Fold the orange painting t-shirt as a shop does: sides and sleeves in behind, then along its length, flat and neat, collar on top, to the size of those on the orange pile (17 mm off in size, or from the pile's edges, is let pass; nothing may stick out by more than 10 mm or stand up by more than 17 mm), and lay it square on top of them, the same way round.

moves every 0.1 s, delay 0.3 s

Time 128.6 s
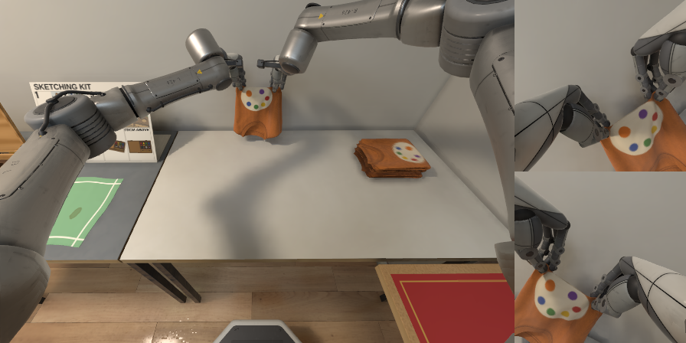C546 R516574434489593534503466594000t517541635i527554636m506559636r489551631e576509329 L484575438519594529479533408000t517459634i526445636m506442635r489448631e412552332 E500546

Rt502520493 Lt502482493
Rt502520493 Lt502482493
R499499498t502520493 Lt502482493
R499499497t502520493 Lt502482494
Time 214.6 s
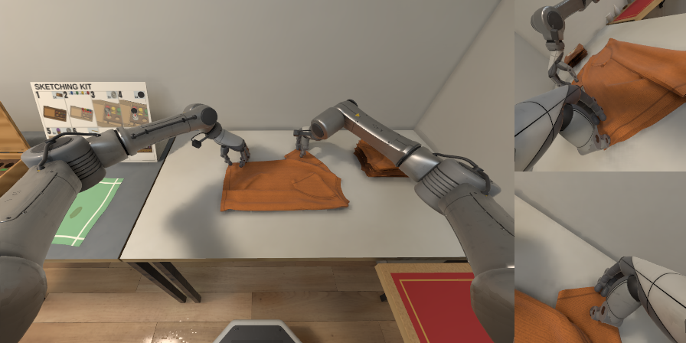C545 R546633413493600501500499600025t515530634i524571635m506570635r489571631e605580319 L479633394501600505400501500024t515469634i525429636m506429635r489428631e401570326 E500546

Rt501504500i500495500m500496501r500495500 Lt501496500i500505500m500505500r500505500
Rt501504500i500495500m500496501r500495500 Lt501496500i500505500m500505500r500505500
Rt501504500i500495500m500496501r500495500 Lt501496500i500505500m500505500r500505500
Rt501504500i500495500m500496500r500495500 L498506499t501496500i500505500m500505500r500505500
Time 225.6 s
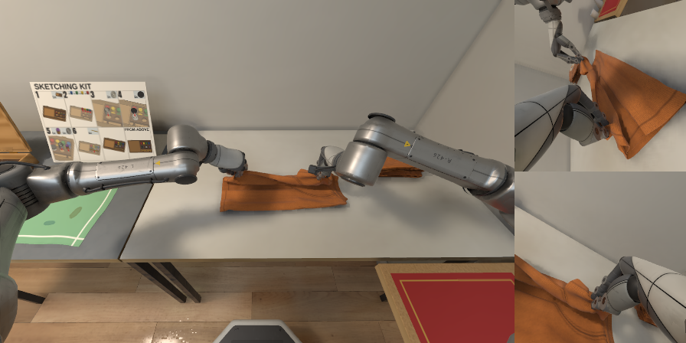C545 R551615361496598519515482597000t517541636i525553635m507553635r489551631e632574298 L481624371500589546400500499000t517459635i525443636m506444636r489449632e379574309 E500546

R499508497t503521493 L499503498501500500500t502482494
R499504499t503521493 Lt502482494
R500502499t503521493 L500500499501500500500t502482493
Rt503521493 Lt502482493
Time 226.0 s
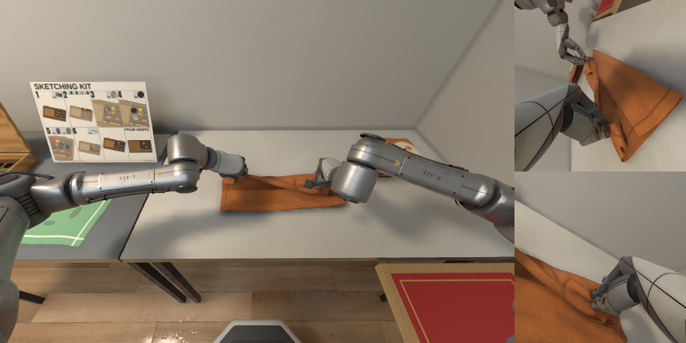C545 R551624359497598521517480596000t517541636i525553635m507553635r489551631e632579296 L481627370500587549400501499000t517459635i525443636m506444636r489449632e378578307 E500546

Rt503521493 Lt502482494
Rt503521493 Lt502482494
Rt503521493 Lt502482494
Rt503521493 Lt502482494
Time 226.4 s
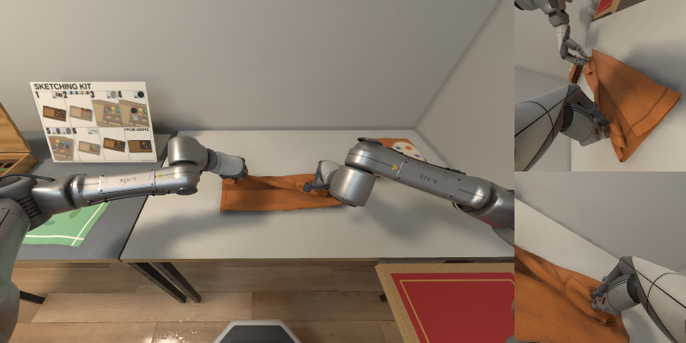C545 R550625359497598521517479596000t517541636i525553635m507553635r489551631e631580296 L481627370500587550400501499000t517459635i525443636m506444636r489448632e378579306 E500546

R500499500t503521493 Lt502482494
Rt503521493 Lt502482494
Rt503521493 Lt502482494
Rt503521493 Lt502482494
Rt503521493 Lt502482494
Rt503521493 Lt502482494
Rt503521493 Lt502482494
Rt503521493 Lt502482493
Rt503521493 Lt502482493
Rt503521493 Lt502482494
Rt503521493 Lt502482494
Rt502521493 Lt502482494
Rt502521493 Lt502482494
Rt502521493 Lt502482494
Rt502521493 Lt502482494
Rt502521493 Lt502482494
Rt502521493 Lt502482494
Rt502521493 Lt502482494
Rt502521493 Lt502482494
Rt502521493 Lt502482494
Rt502521493 Lt502482494
Rt502521493 Lt502482494
Rt502521493 Lt502482494
Rt502521493 Lt502482494
Rt502521493 Lt502482493
Rt502521493 Lt502482493
Rt502520493 Lt502482494
Rt502520493 Lt502482494
Rt502521493 Lt502482494
Rt502521493 Lt502482494
Rt502520493 Lt502482494
Rt502520493 Lt502482494
Rt502521493 Lt502482494
Rt502521493 Lt502482494
Rt502520493 Lt502482494
Rt502520493 Lt502482494
Rt502521493 Lt502482494
Rt502520493 Lt502482494
Rt502520493 Lt502482494
Rt502520493 Lt502482494
Rt502520493 Lt502482494
Rt502520493 Lt502482493
Rt502521493 Lt502482493
R500498499t502521493 L499498499t502482494
R500496499501500501500t502520493 L499497500501501501500t502482494
R500491501502500500500t502520493 L500495501504501501500t502482494
R500486502503500500500t502521493 L500492501506500501500t502482494
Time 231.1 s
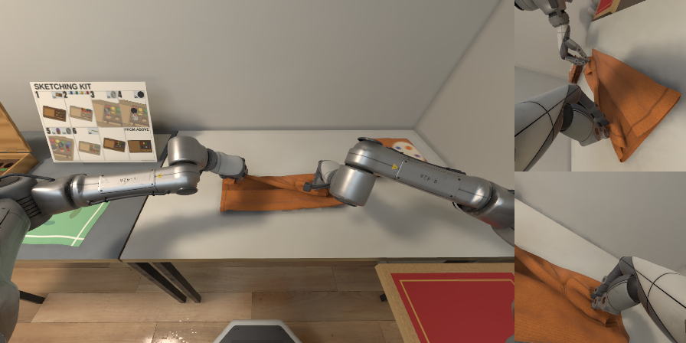C545 R550625359497598521517479596000t517541636i525554635m507553635r489551631e631580296 L481627370500587550400501499000t517459635i525443636m506444636r489448632e378579306 E500546

R499482504504500500500t502521493 L500490502508500500500t502482494
R499480506504500499500t502520493 L500489503509500500500t502482494
R500479509504500499500t502521493 L500490504510500500500t502482494
R500479511505500499500t502521493e498495505 L500491505511500500500t502482494
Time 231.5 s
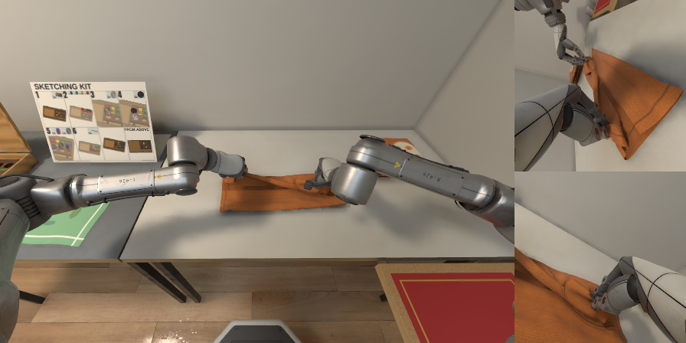C545 R551622360497597524517477596000t517541636i525554635m507553635r489551631e632578296 L480625371499584554400499500000t517459635i525443636m506444636r489449632e378579306 E500546

R500478515505500499500t502521493e497495506 L500492507511500500500t502482494
R499478519505500499500t502521493 L499493508510500500500t502482494
R499481519505500499500t502521493 L499494507510500500500t502482494
R500486515504500499500t502521493 L500496505509500500500t502482494
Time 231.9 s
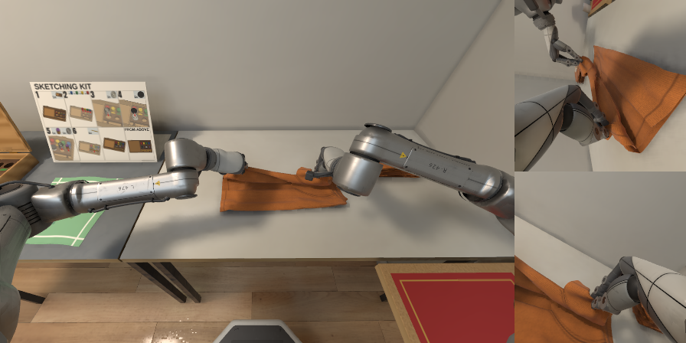C545 R551612365498595531517470594000t517541636i525554635m507553635r489551631e631574299 L481620374500574567400499500000t517459635i525443636m506444636r489448632e378584303 E500546

R500491508503500500500t502521493 L500497503507500500500t502482494
R500495503502500500500t502521493 L500498501505500500500t502482494
Rt503521493 L500499499t502482494
R499499499501500500500t503521493 Lt502482494
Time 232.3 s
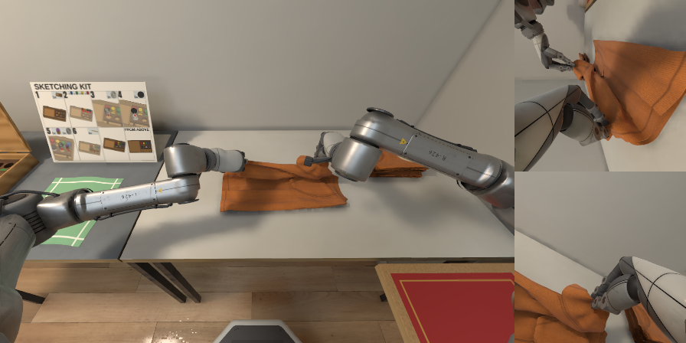C545 R551605373499593536516464592000t517541636i525554635m507553635r489551631e630572301 L481618378500565576400499500000t517459635i525443636m506444636r489448632e378588302 E500546

Rt503521493 Lt502482493
R500499499t503521493 Lt502482493
Rt503521493 Lt502482494
Rt503521493 Lt502482494
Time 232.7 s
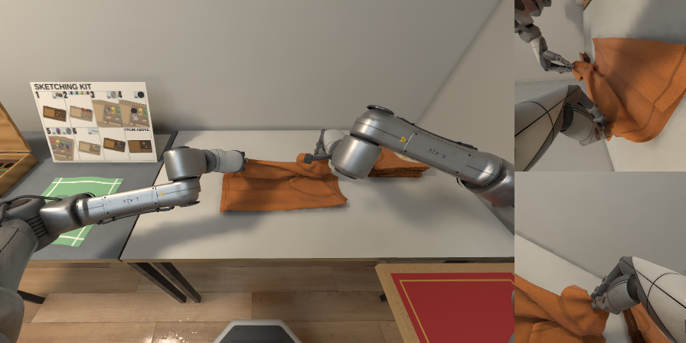C545 R550604374499592538516462591000t517541636i525554635m507553635r489551631e630572302 L480618378500562578400499500000t517459635i525443636m506444636r489449632e379590301 E500546

Rt503521493 Lt502482494
R500500498t503521493 L500499499501500500500t502482494
R500501497500500499500t503521493 L500500498502500499500t502482494
R500503495t503521493 L500501497503500499500t502482494
R499506493t503521493 L500501496504500500500t502482494
R500510491501500500500t503521493 L500502495505500500500t502482494
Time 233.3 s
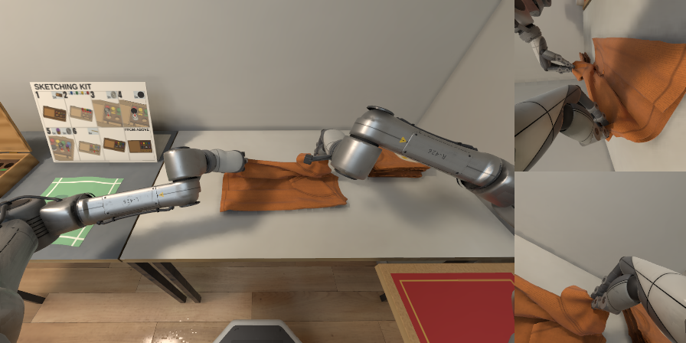C545 R550604374499592538516462591000t517541636i525554635m507553635r489551631e630572302 L481618378500562579400499500000t517459635i525443636m506444636r489448632e379590300 E500546

R500513491t503521493 L500503494505500500500t502482494
R500515492501500500500t503521493 L500504495505500500500t502482494
R500517493t503521493 L500505495506500500500t502482494
R499518494501500500500t503521493e500503499 L500505496506500500500t502482494
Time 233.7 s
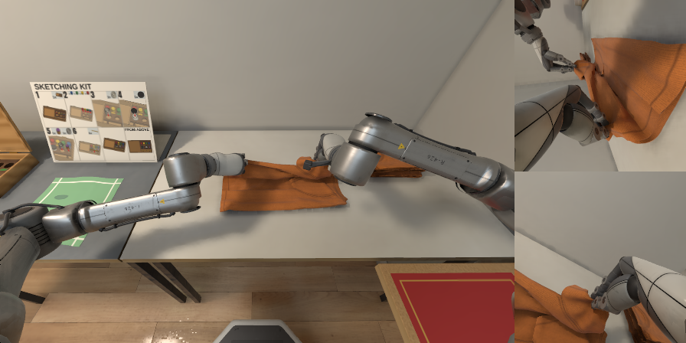C545 R551608371500592539516462591000t517541636i525554635m507553635r489551631e631574300 L481619377500556583400500500000t517459635i525443636m506444636r489448632e379596296 E500546

R497517496501499500500t503521493e499477511 L500504496505500500500t502482494
R498515497t503521493e495444525 L499504497504500500500t502482494
R501511497t503521493e490435528 L499503498t502482494
R503506498500501499500t502521493e487449523 L500502499502500500500t502482494
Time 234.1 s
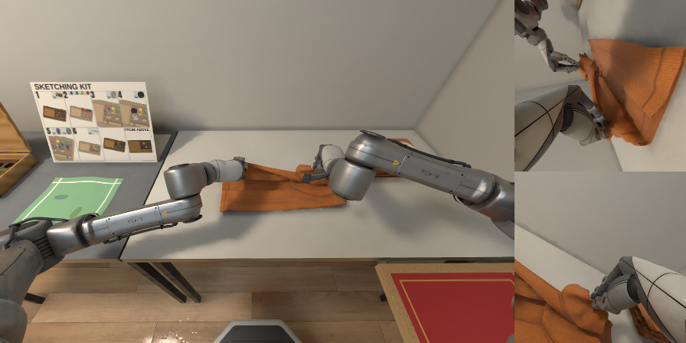C545 R550615369500592540516461591000t517541636i525554635m507553635r489551631e631576299 L481620375500550586400500500000t517459635i525443636m506444636r489448632e379601293 E500546

R503502498t502520493e490473513 L500500499t502482493
Rt502520493 Lt502482493
Rt503521493 Lt502482494
Rt503521493 Lt502482494
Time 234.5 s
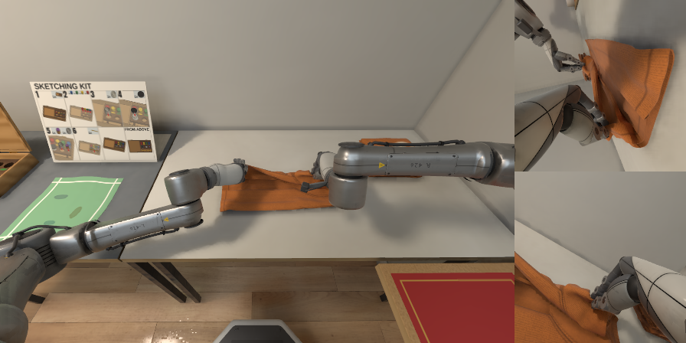C545 R551620368500591542515459590000t517541636i525554635m507553635r489551631e627552309 L481622375500546589400500500000t517459635i525443636m506444636r489448632e381604290 E500546

Rt502521493 Lt502482494
Rt502520493 Lt502482494
Rt502520493 Lt502482494
Rt503521493 Lt502482494
Rt502519493i498491497r500501500 Lt502482494
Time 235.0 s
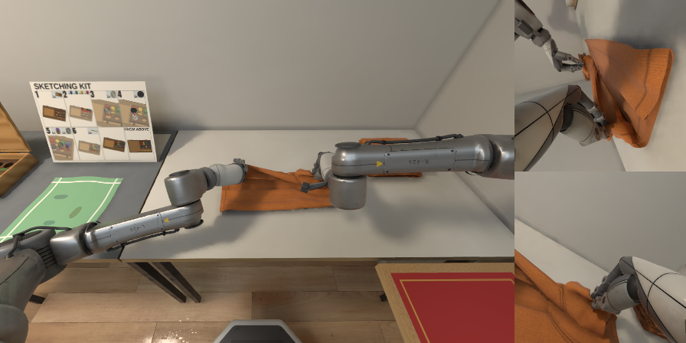C545 R551620368501591541515459590000t517541636i525553635m507553635r489551631e627551310 L481621375500546589400500500000t517459635i525443636m506444636r489448632e380604290 E500546

Rt501510496i499500499m500503499r499507501 Lt502482494
Rt499495498i500513501m500514500r500515501 Lt502482494
Rt498486498i499513499m500515499r500519501 Lt502482494
Rt497483499i500518499m500517500r500512499 Lt502482494
Rt498489500i500511499m500510500r500509499 Lt502482494
Rm500505501 Lt502482494
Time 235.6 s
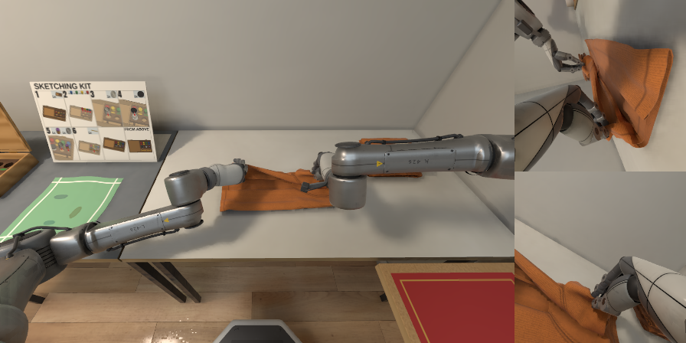C545 R551620368501591541515459590004t517541634i525561636m507561635r489562632e627551310 L481621375500546589400500500000t517459635i525443636m506444636r489448632e380604290 E500546

Rt500500501i500501501 Lt502482494
Lt502482494
Rt500501500 Lt502482494
Ri500499500 Lt502482493
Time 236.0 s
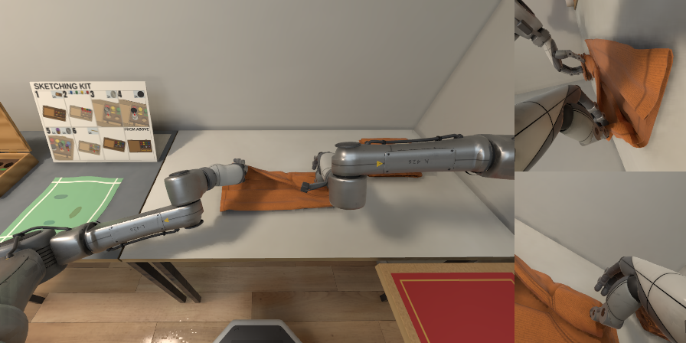C545 R551620368501591541515459590031t515527634i525574635m507574635r489574631e627551310 L481621375500546589400500500000t517459635i525443636m506444636r489448632e380604290 E500546

Lt502482493
R500498499 Lt502482494
R500495499499500501500 Lt502482494
R500491498497500501500 Lt502482494
R500484496494500501500 Lt502482494
R500478495492500501500 Lt502482494
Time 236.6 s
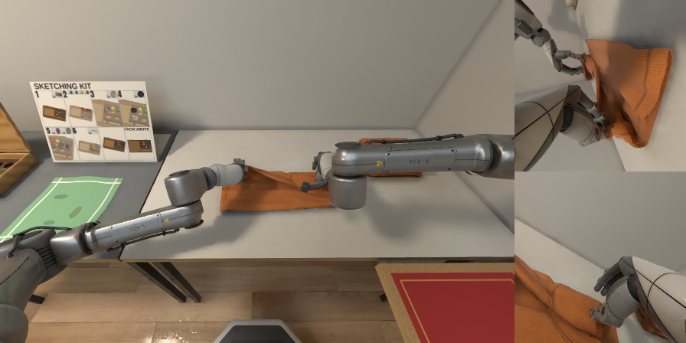C545 R551619368500592540516460590030t515528634i525574636m507574635r489574631e627550309 L481621375500546589400500500000t517459635i525443636m506444636r489449632e380604290 E500546

R500474494491500502500 Lt502482494
R500473494490500502500 Lt502482494
R500473493489500502500 Lt502482494
R500474493490500502500 Lt502482494
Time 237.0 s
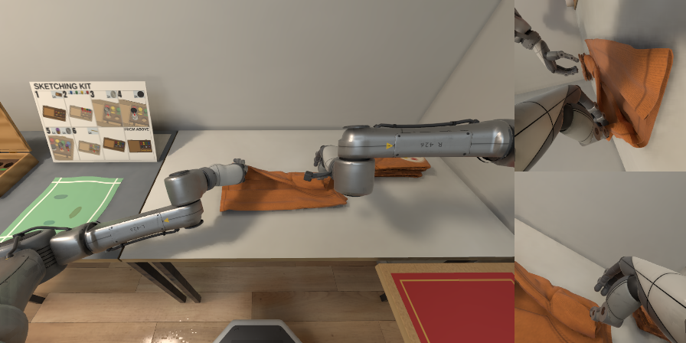C545 R551613366499595532516469594030t515528634i525574636m507574635r489574631e628545308 L481621375500546589400500500000t517459635i525443636m506444636r489448632e380604290 E500546

R500476493490500502500 Lt502482494
R500479494492500502500 Lt502482494
R500485495494500501500 Lt502482494
R501491497496500500500 Lt502482494
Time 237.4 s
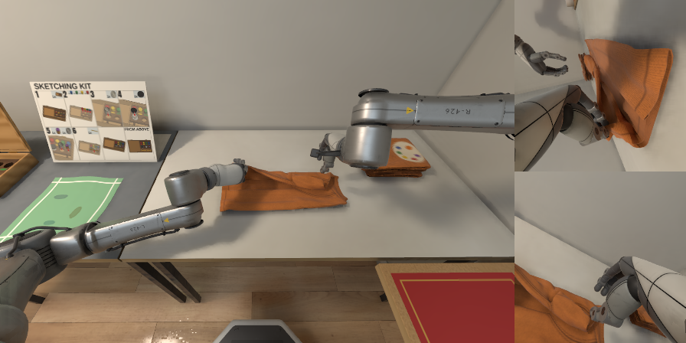C545 R551600363496599516517485597030t515528634i525574636m507574635r489574631e630533305 L481621375500546589400500500000t517459635i525443636m506444636r489448632e380604290 E500546

R500495498 Lt502482494
Lt502482494
L500499499t502482494
Lt502482493
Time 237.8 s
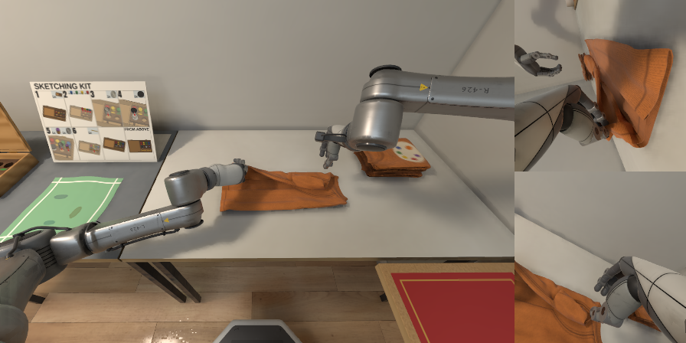C545 R551596361495599509517492598030t515528634i525574636m507574635r489574631e631530304 L481621375500546589400500500000t517459635i525443636m506444636r489448632e380604290 E500546

R499500500t500502500i500496500m500497500r500497500 Lt502482493
R499502503t501505500i500494500m500495500r500495500 Lt502482494
R499504507i500494500m500495500r500495500 Lt502482494
R498507512499500500500t501504500i500493500m500495500r500495500 Lt502482494
R497510517t501503500i500494500m500495500r500495500 Lt502482494
R496515522499500501500t501504501i500493500m500495500r500495500 Lt502482494
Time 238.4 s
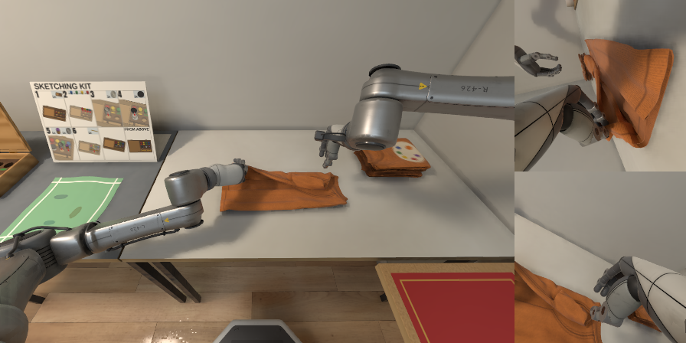C545 R550597362495599509517492598023t515531634i525569636m507570635r489571631e630531305 L481621375500546589400500500000t517459635i525443636m506444636r489448632e380604290 E500546

R496519523499500501500t501504500i500493499m500494499r500495500 Lt502482494
R497521522499500500500t501505500i500493500m500494500r500495500 Lt502482494
R497522519499500500500t501506500i500495500m500495500r500495500 Lt502482494
R497524516499500501500m500495500r500495500 Lt502482494
